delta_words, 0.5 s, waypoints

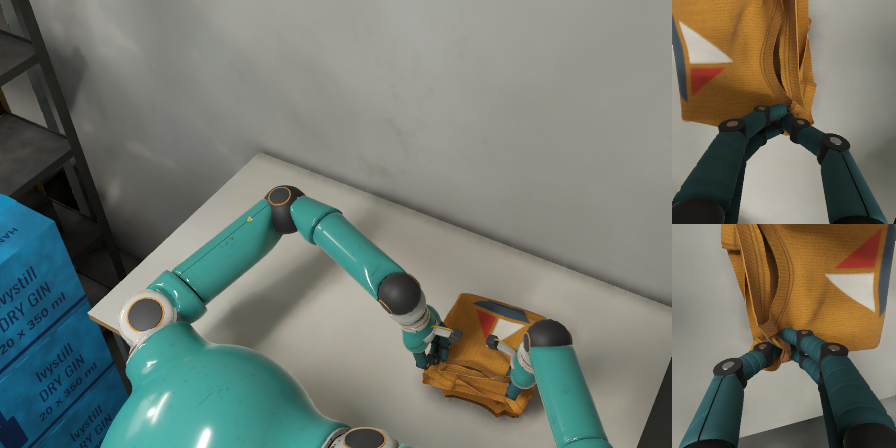R 277 1221 824, -5 94 34, 47 -27 84, 0, tips 0 -9 146, 12 4 147, -12 7 148. L 135 1213 878, 32 94 13, -48 28 -84, 0, tips 0 4 145, 12 -5 147, -12 -9 147. Camera 1327, -3 70 72, 100 5 0

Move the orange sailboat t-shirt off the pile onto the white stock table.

R up 9 near 7 tipright 1t500532480i500477486m500472484 L right 1 up 6 near 1 tipaway 1 tipright 1t500471481i500525486m500523487
